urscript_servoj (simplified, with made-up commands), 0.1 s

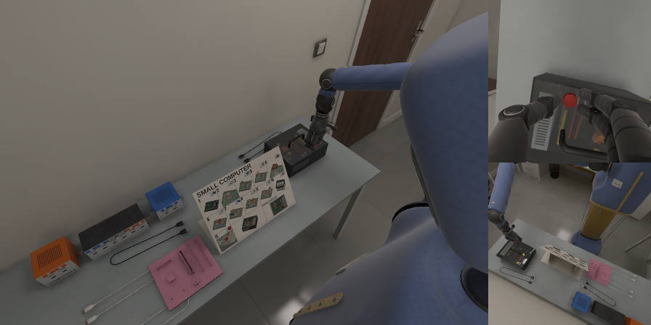R joints 83 73 -105 88 -68 -2 10, 657 -697 122, 0 0 -100, -8 100 0, 28, tips 0 -26 177, 15 24 178, -15 24 178. Torso joints 853. Base. Camera 135 196 1065, 52 -42 -74, -65 -76 -3
servoj([1.4441, 1.2769, -1.8264, 1.5369, -1.1945, -0.0331, 0.1790])
rq_move(209)
set_thumb([0.000, -0.026, 0.177])
set_index([0.015, 0.024, 0.178])
set_middle([-0.015, 0.024, 0.178])
set_torso([0.853])
set_base([0.000, 0.000, 0.0000])

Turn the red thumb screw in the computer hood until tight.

servoj([1.4897, 1.2717, -1.8875, 1.5378, -1.1773, -0.0203, -0.2324])
set_thumb([0.000, -0.026, 0.176])
set_base([0.000, 0.000, 0.0002])
